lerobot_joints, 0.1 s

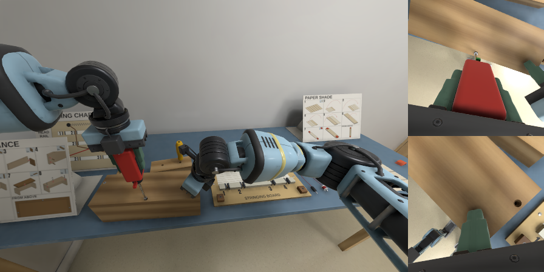R joints 99 24 -84 112 -110 75 32, 441 10 133, 23 32 -92, 83 -56 1, 0. L joints 136 38 -102 108 -67 89 73, 427 157 278, 0 0 -100, 9 -100 0, 42. Torso joints 470. Base. Camera 155 -10 548, 82 -8 -57, -10 -99 0
{"right_j1.pos": 98.5, "right_j2.pos": 24.2, "right_j3.pos": -84.4, "right_j4.pos": 112.1, "right_j5.pos": -109.9, "right_j6.pos": 75.2, "right_j7.pos": 32.4, "right_grip.pos": 0, "left_j1.pos": 136.3, "left_j2.pos": 37.7, "left_j3.pos": -101.6, "left_j4.pos": 108.3, "left_j5.pos": -67.0, "left_j6.pos": 89.1, "left_j7.pos": 73.1, "left_grip.pos": 38, "t1.pos": 470.4, "forward.pos": 0.0, "left.pos": 0.0, "turn_left.pos": 0.0}

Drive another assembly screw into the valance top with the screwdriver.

{"right_j1.pos": 97.8, "right_j2.pos": 23.7, "right_j3.pos": -85.3, "right_j4.pos": 111.1, "right_j5.pos": -110.1, "right_j6.pos": 75.0, "right_j7.pos": 31.9, "right_grip.pos": 0, "left_j1.pos": 135.1, "left_j2.pos": 37.9, "left_j3.pos": -102.1, "left_j4.pos": 108.9, "left_j5.pos": -68.3, "left_j6.pos": 88.0, "left_j7.pos": 71.4, "left_grip.pos": 29, "t1.pos": 468.8, "forward.pos": -0.1, "left.pos": 0.0, "turn_left.pos": 0.0}
